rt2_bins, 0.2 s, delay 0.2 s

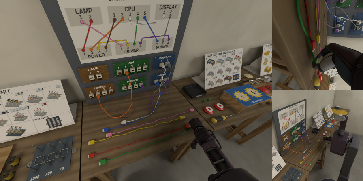R 353 -499 883, 9 -70 -71, 99 10 3, 6, tips 12 27 104, 13 53 105, 5 37 55, -8 34 50, -18 33 45. Base. Head -18 43. Camera 129 -28 1525, 70 -22 -68, -30 -95 0

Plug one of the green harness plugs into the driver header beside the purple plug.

0 135 152 150 126 128 156 255 128 128 128 128 128 128 128 128 128 128 128 128 128 128 128 128 128 128 128 128
